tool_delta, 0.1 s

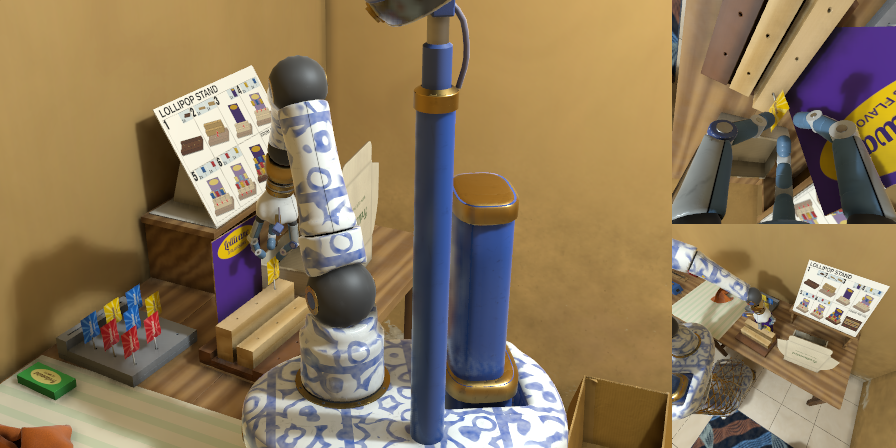R -141 842 1653, -16 98 14, -88 -21 43, 26, tips 0 -21 147, 18 11 147, -18 10 146. Base. Camera 1038, 0 43 90, 100 0 0

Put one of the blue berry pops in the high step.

R511507455502500500501i500500500m500500500 B500500500
